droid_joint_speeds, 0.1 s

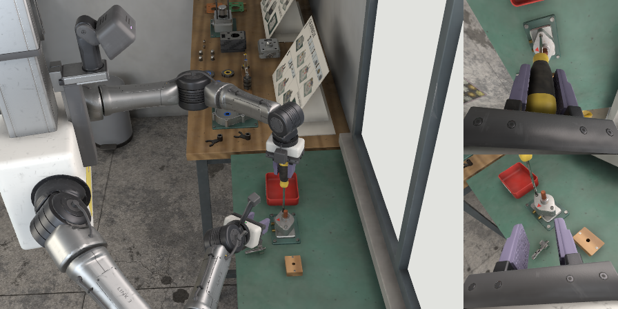R joints 49 55 -66 125 34 -34 -145, 507 -135 155, 64 64 -42, 71 -70 0, 36. L joints 86 8 -81 65 83 -96 -69, 621 3 205, 0 0 -100, 82 -57 0, 29. Torso joints 360. Base. Camera 249 -1225 1280, 14 77 -62, 98 -21 -4

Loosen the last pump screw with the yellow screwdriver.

[0.01, -0.01, 0.00, 0.00, 0.00, -0.01, 0.01, 0.61, -0.04, -0.01, 0.10, -0.06, -0.06, -0.05, 2.01, 1.00, -0.003, 0.000, 0.000, 0.00]
